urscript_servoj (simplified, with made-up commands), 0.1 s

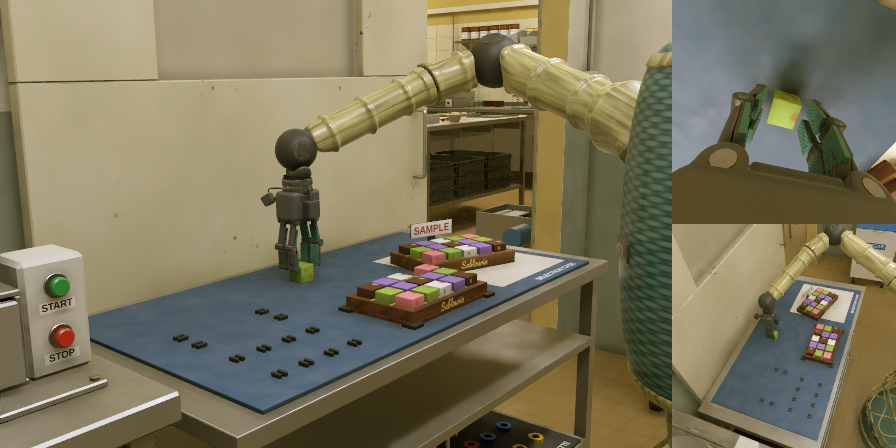R joints 125 57 39 98 -73 -68 64, 742 -451 55, 0 0 -100, -56 -83 0, 52. Torso joints 578. Camera 444 1023 427, 14 -97 -19, -99 -14 -2
servoj([2.1850, 0.9878, 0.6763, 1.7154, -1.2823, -1.1857, 1.1126])
rq_move(136)
set_torso([0.578])

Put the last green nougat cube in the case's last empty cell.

servoj([2.1857, 0.9875, 0.6755, 1.7137, -1.2803, -1.1860, 1.1191])
rq_move(175)
